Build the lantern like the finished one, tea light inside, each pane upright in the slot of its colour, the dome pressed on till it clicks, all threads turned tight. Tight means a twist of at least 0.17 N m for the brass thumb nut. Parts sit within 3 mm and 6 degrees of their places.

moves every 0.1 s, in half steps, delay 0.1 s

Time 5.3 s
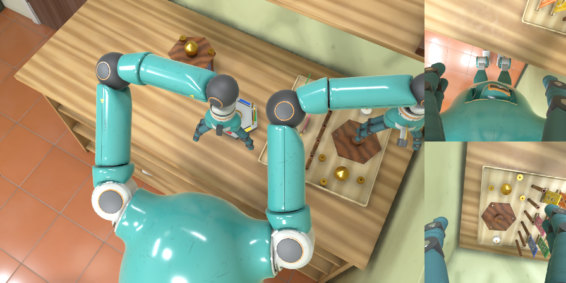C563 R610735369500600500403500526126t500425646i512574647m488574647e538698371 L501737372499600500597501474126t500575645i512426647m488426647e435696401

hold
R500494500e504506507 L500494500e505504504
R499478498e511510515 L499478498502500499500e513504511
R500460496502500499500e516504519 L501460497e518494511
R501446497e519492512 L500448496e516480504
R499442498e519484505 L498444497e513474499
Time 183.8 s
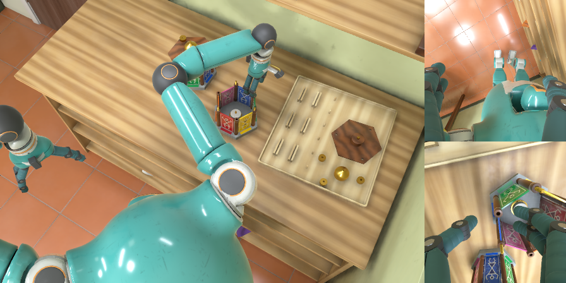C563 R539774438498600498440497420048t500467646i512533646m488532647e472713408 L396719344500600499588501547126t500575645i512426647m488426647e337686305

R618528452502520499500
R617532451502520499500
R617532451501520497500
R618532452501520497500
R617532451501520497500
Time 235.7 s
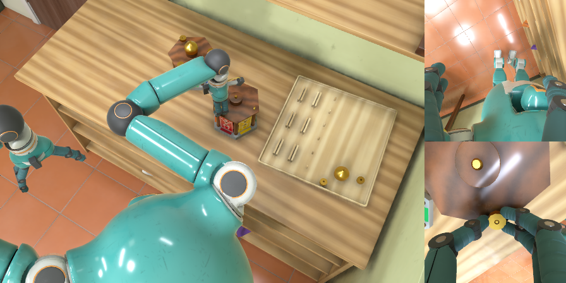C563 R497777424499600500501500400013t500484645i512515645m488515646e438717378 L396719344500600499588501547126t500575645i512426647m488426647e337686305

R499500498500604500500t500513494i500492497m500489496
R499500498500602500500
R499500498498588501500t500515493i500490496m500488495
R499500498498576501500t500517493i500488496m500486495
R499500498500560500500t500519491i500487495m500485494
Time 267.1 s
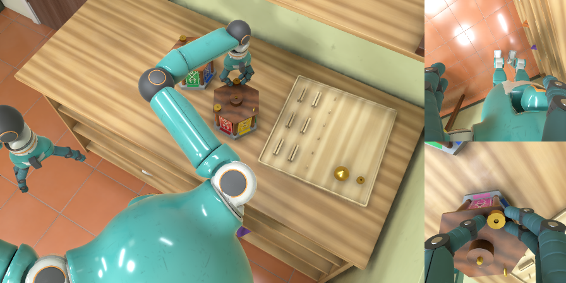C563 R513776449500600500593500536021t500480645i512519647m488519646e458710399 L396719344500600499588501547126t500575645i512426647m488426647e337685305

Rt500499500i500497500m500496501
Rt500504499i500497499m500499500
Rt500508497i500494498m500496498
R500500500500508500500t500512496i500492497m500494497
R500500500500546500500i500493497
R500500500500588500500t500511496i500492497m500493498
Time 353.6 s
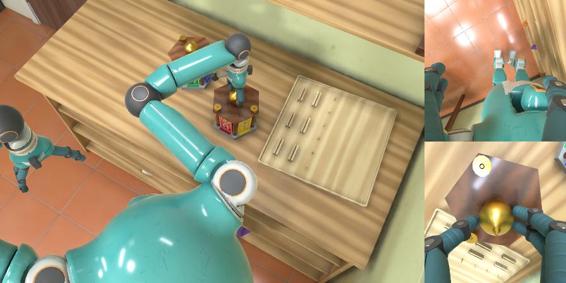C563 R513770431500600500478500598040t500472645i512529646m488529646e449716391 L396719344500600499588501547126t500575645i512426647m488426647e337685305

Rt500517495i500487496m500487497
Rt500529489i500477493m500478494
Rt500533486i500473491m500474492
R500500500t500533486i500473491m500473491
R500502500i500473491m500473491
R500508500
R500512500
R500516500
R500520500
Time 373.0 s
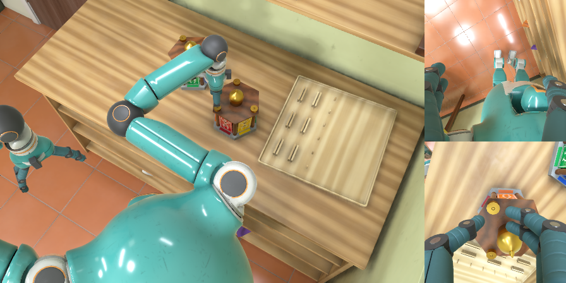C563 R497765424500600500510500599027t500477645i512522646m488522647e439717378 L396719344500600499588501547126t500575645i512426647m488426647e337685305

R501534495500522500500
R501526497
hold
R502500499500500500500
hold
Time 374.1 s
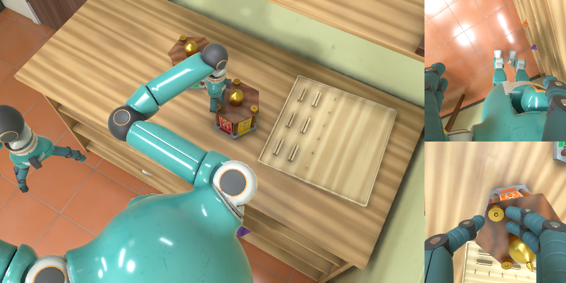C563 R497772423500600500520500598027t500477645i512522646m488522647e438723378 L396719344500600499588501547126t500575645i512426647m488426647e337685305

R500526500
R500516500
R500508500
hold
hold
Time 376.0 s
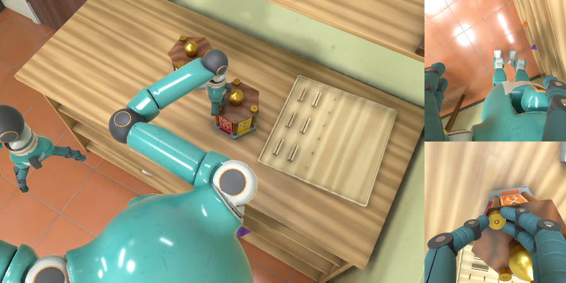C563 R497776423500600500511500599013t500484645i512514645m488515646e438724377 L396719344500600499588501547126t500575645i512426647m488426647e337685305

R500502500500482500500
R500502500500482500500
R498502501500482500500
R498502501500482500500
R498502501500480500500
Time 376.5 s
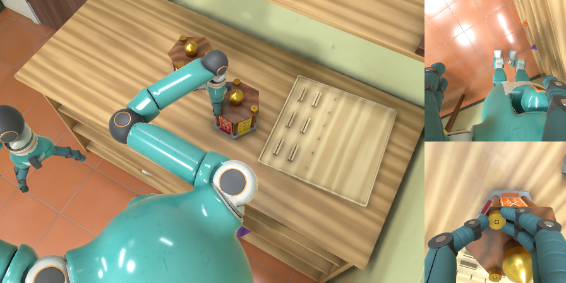C563 R497777423500600501494500600012t500484645i512514645m488514646e438724377 L396719344500600499588501547126t500575645i512426647m488426647e337685305

R497500499500478500500
R497500499498476501500
R497502499498476501500
R497502499500476500500
R497500499500476500500
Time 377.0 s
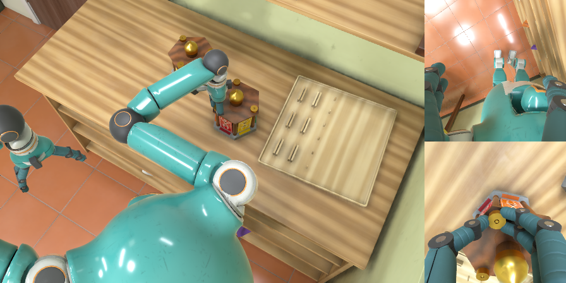C563 R497777423500600501474500596012t500484645i512515645m488514646e438725377 L396719344500600499588501547126t500575645i512426647m488426647e337685305

R497500499498478501500
R497502499498486501500
R497502499500494500500
hold
hold
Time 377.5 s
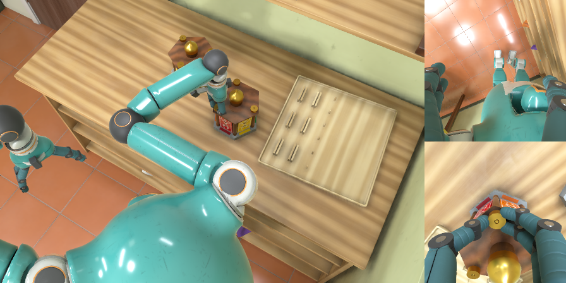C563 R497777423500600500466500594012t500484645i512515645m488514646e438725377 L396719344500600499588501547126t500575645i512426647m488426647e337685305

R497500499498488501500e500492500
R499500498498476501500
R499500498500468500500
R499500498500462500500
R499500498500458500500
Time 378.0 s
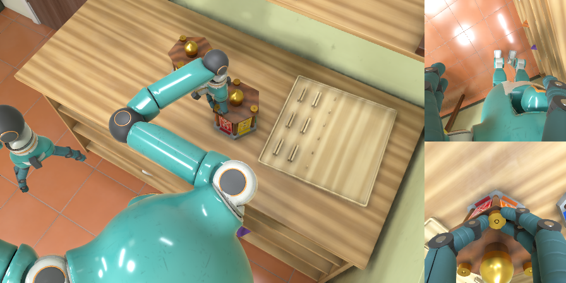C563 R497777423500600500446500584012t500484645i512515645m488514646e438724377 L396719344500600499588501547126t500575645i512426647m488426647e337685305

R499500498500454500500
R499500498498450501500e501492502
R499500498498446501500
R499500498500444500500
R499500498500444500500
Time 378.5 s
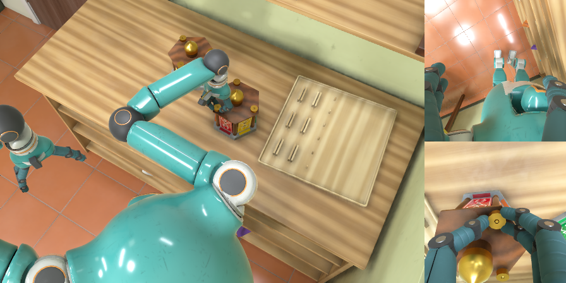C563 R497776424500600501411500546012t500484645i512515645m488514646e438723378 L396719344500600499588501547126t500575645i512426647m488426647e337685305

R499500498500442500500
R499500498500444500500
R499500498499444498500e500492500
R499500498497448499500
R501500497498466501500
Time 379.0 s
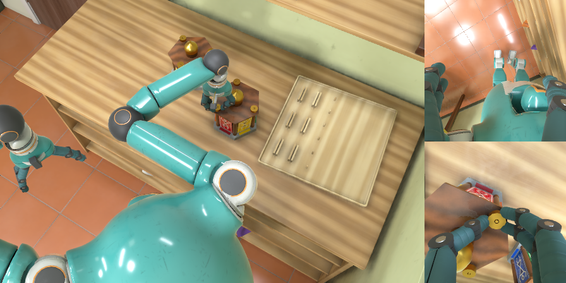C563 R497776424500600500400500502012t500484645i512515645m488514646e438722378 L396719344500600499588501547126t500575645i512426647m488426647e337686305

hold
hold
hold
R500500500500500500500
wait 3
Rt500511495i500492497m500491496
Rt500502500i500499500m500498500
Rt500499500i500501500m500501500
Rt500498500i500502500m500502500
Rt500497500i500503500m500503500
hold
Rt500499500
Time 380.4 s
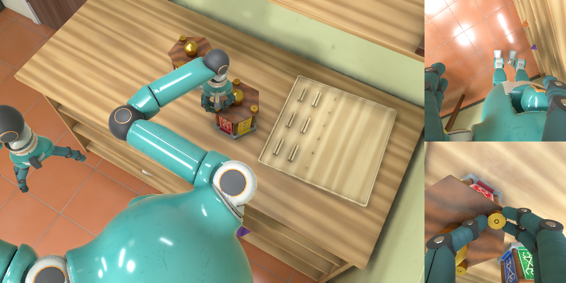C563 R497776424500600500400500496020t500480645i512519646m488518647e438722378 L396719344500600499588501547126t500575645i512426647m488426647e337686305

hold
R499498498
R499494498i500499500
R499488498
R500480500
R500480500
R500488500t500499500i500501500m500502500
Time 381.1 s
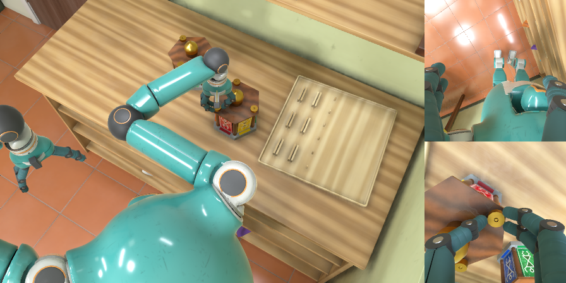C563 R497773424500600500400500496020t500481645i512518646m488518647e438720378 L396719344500600499588501547126t500575645i512426647m488426647e337686305

Ri500502500
Rt500498500m500502500
Ri500502501
Rt500504500i500497501m500495500
Rt500504500m500495500
Ri500495500m500495500
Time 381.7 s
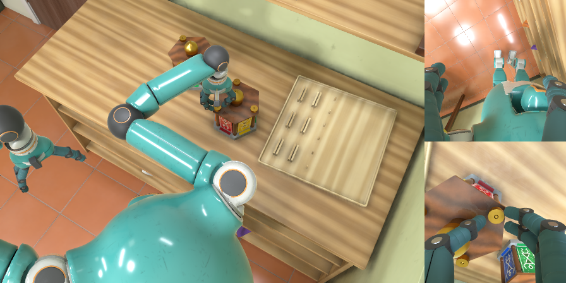C563 R497772423500600500400500496020t500481645i512519647m488518647e438720378 L396719344500600499588501547126t500575645i512426647m488426647e337686305

Rt500504501i500494500m500495500
Rt500504501i500494500m500495500
Rt500504500i500496500
Rt500504498i500496499m500496499
Rt500502500i500499500m500499500
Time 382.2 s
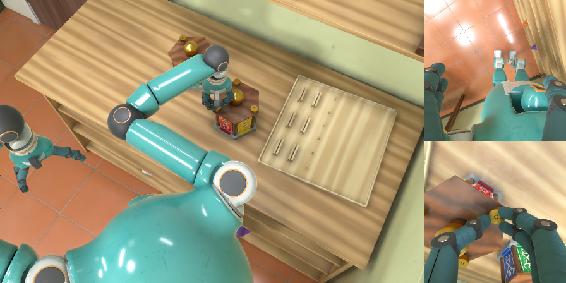C563 R497772423500600500400500496007t500487645i512511647m488511647e438720378 L396719344500600499588501547126t500575645i512426647m488426647e337686305

Rt500501500
hold
R500500500500516500500
R500500500500558500500
R500500500500592500500
R497500499500604500500e499506498
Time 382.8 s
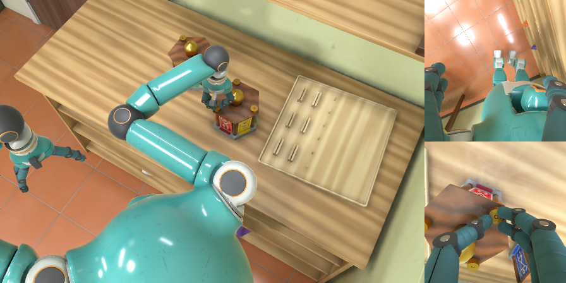C563 R497772423500600500406500533006t500488645i512511647m488511647e438721378 L396719344500600499588501547126t500575645i512426647m488426647e337686305

R497500499500606500500
R500500500500606500500
R500500500500606500500
R498500501500608500500e500502500
R498500501500606500500
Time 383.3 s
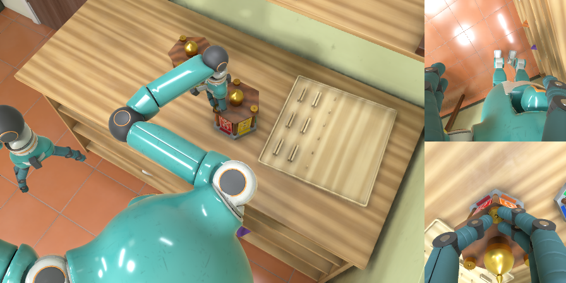C563 R497773423500600500477500597006t500488645i512511647m488511647e438723378 L396719344500600499588501547126t500575645i512426647m488426647e337686305

R500500500500606500500
R500500500500606500500
R500500500500606500500
R498500501500590500500e501500502
R498500501500548500500
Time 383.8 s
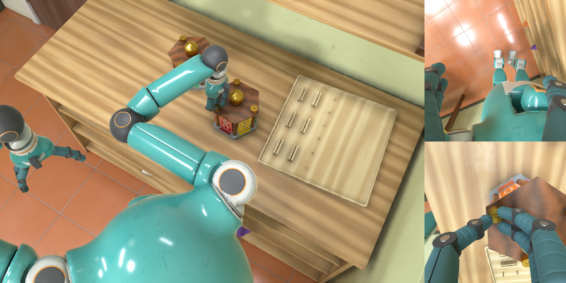C563 R497773424500600500568500573006t500488645i512511647m488511647e438725378 L396719344500600499588501547126t500575645i512426647m488426647e337686305

R500500500501514502500
hold
R500500500500500500500
hold
hold
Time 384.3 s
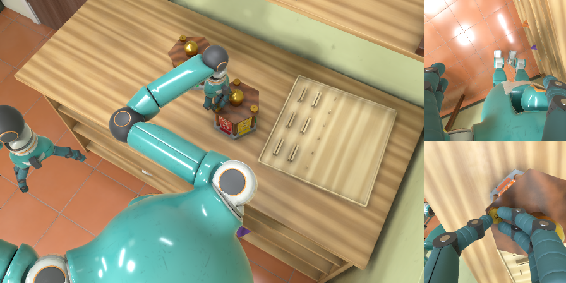C563 R497772424500600500570500572006t500488645i512511647m488511647e438724378 L396719344500600499588501547126t500575645i512426647m488426647e337686305

hold
R500502500
R500504500
R500506500
hold
R500504500
hold
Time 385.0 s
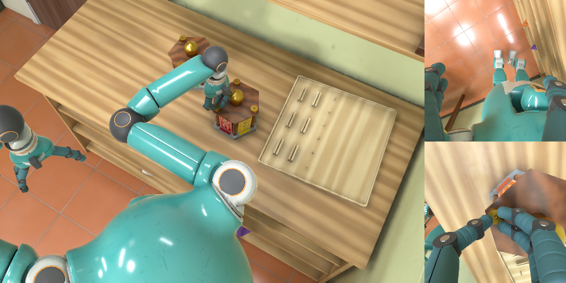C563 R497773424500600500570500572005t500488645i512511647m488511647e438725378 L396719344500600499588501547126t500575645i512426647m488426647e337686305

R500500500
Rm500501500
hold
hold
Ri500501500
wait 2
R500502500
R500504500500496500500
R500504500500462500500
R500504500500420500500
R500504500500396500500
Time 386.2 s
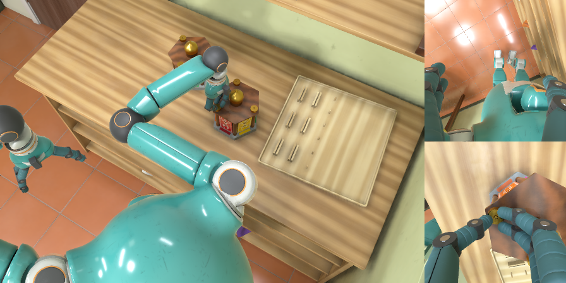C563 R497773424500600501547500588006t500488645i512511646m488511646e438725378 L396719344500600499588501547126t500575645i512426647m488426647e337686305

R500504500500388500500e500492500
R499504498498388501500i500500501
R499504498497388499500m500501501
R499504498499386498500e498494497
R499504498500388500500
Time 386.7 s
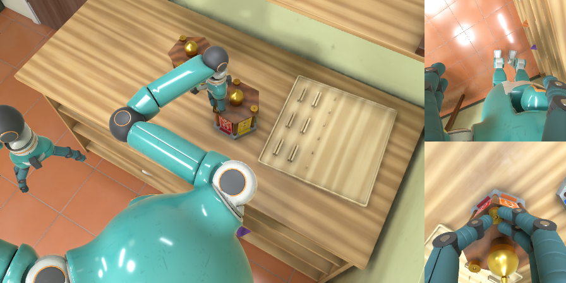C563 R497773424500600501440500580005t500488645i512511646m488511646e438723378 L396719344500600499588501547126t500575645i512426647m488426647e337686306

R501504497498388501500
R502504499497386499500e500494500
R501504497499388498500
R501504497500388500500
R502504499500388500500m500501501e500492500
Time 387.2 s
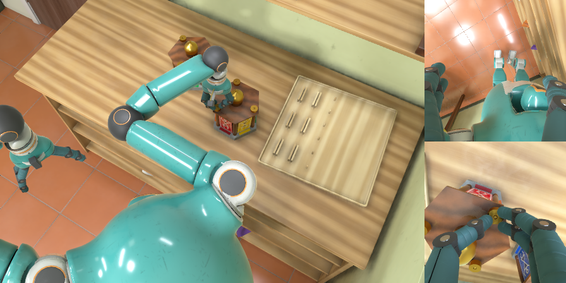C563 R497773424500600501400500498005t500488645i512511647m488511647e438721378 L396719344500600499588501547126t500575645i512426647m488426647e337686306

R502504499499388498500
R502504499499388498500m500502501
R502504499499388498500e503492501
R502504499500386500500
R502504499500388500500
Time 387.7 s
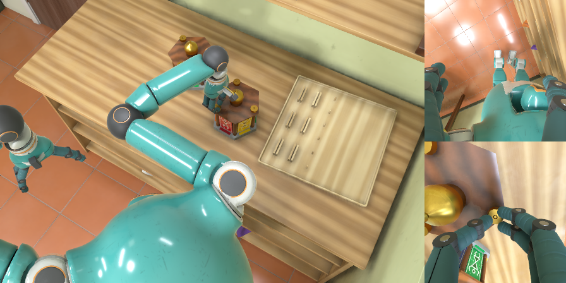C563 R497773424500600500450500413005t500488645i512511647m488510647e438719378 L396719344500600499588501547126t500575645i512426647m488426647e337686305

R503504501499388498500e500492500
R503504501499388498500
R501504502500388500500
R501504502500388500500e502488499
R501504502500388500500m500503500
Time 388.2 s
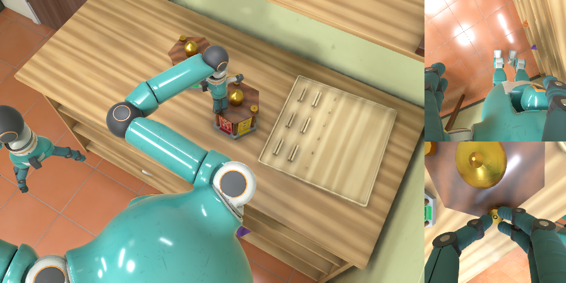C563 R497773424500600500558500418006t500488645i512511647m488511647e438716378 L396719344500600499588501547126t500575645i512426647m488426647e337686306

R501504502502388499500
R500504500500388500500
R500502500500386500500i500500499e501486497
R500502500500388500500
R500500500500392500500
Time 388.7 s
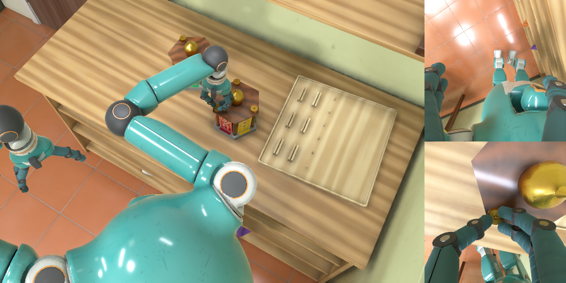C563 R497773424500600500600500498006t500488645i512512647m488511646e438713377 L396719344500600499588501547126t500575645i512426647m488426647e337686305

R500500500500426500500i500499500m500503502
R500502500500470500500
hold
hold
R501498502
R501496502500508500500
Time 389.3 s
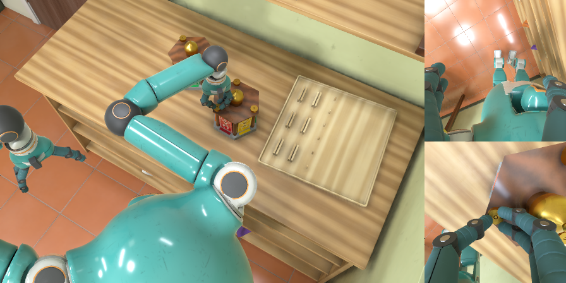C563 R497773424500600500595500532006t500488645i512511647m488511646e438713377 L396719344500600499588501547126t500575645i512426647m488426647e337686305

R503496501501550502500m500501501
R502498499500594500500m500498499e502504503
R502500499500614500500
R500500500500618500500
R499500498500620500500
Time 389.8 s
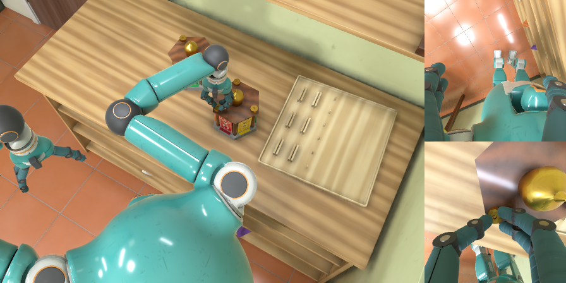C563 R497773424500600500593500464006t500488645i512511647m488512647e438715377 L396719344500600499588501547126t500575645i512426647m488426647e337686305

R500500500500620500500e497510499
R500502500500620500500
R500500500500620500500
R499500498500618500500
R499500498500618500500e499506498
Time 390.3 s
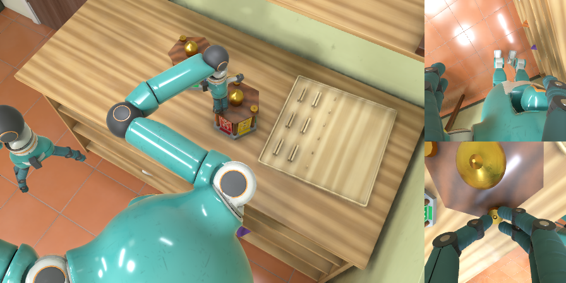C563 R497772424500600500509500400006t500488645i512511647m488511647e438718377 L396719344500600499588501547126t500575645i512426647m488426647e337686305

R500500500500618500500
R500500500500620500500
R500502500500620500500
R499500498500620500500e501506502
R499500498500620500500
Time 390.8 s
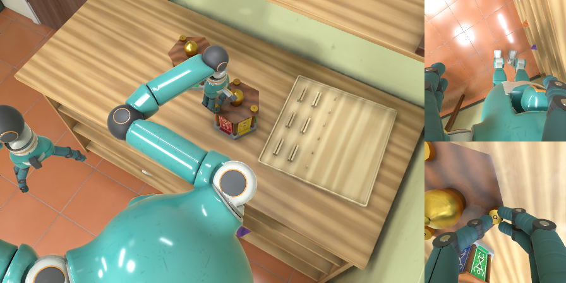C563 R497773424500600500415500448006t500488645i512511647m488511647e438721377 L396719344500600499588501547126t500575645i512426647m488426647e337686305

R498500501500618500500
R498500501500620500500
R500500500500618500500e501504502
R500500500500620500500
R500500500501618502500
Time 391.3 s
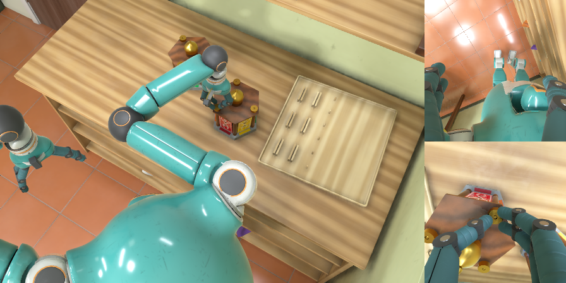C563 R497772423500600500422500562006t500488645i512511647m488511647e438723378 L396719344500600499588501547126t500575645i512426647m488426647e337686306

R499502503500620500500
R499500503500618500500e501504502
R500500500500620500500
R502500499500620500500
R500500500500618500500e501504502
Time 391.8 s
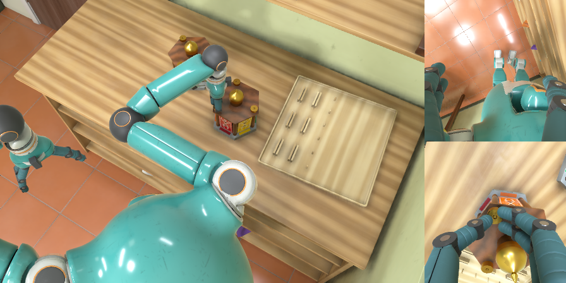C563 R497773424500600500510500599006t500488645i512511647m488511647e438725378 L396719344500600499588501547126t500575645i512426647m488426647e337686306

R501500502500610500500
R500504500500570500500
R500510500500518500500
R500508500500454500500
R499504498500406500500e499496498
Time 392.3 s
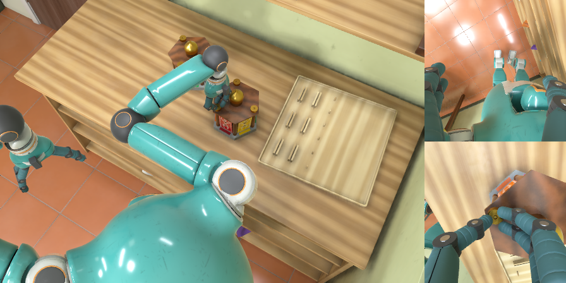C563 R497773424500600500563500578006t500488645i512511646m488511647e438726378 L396719344500600499588501547126t500575645i512426647m488426647e337686306

R497504499500384500500
R497504499500380500500
R497504499498378501500e499492498
R499504498498376501500
R500502500500378500500
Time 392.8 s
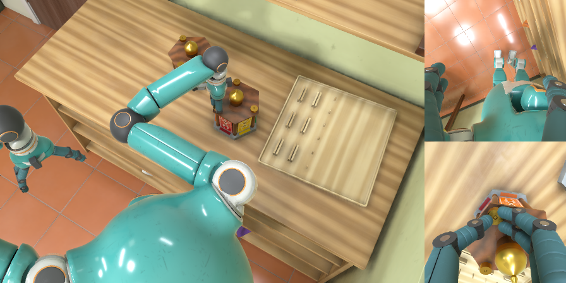C563 R497773424500600500463500593006t500488645i512511647m488512647e438724378 L396719344500600499588501547126t500575645i512426647m488426647e337686306

R502502499500380500500e499492498
R502502499500382500500t500499501m500499500
R502500499500382500500
R502500499500380500500e499492498
R500502500500380500500
